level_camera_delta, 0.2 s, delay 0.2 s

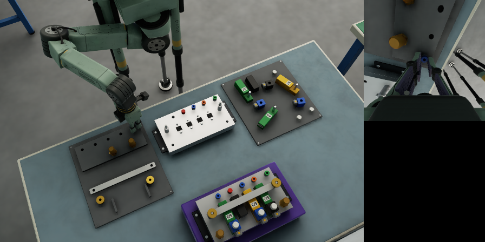R -203 1112 536, 0 100 0, -66 0 75, 14. Base. Camera 1149, -2 90 44, 100 2 0

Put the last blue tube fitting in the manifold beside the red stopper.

R500497500500500500486 B500500500
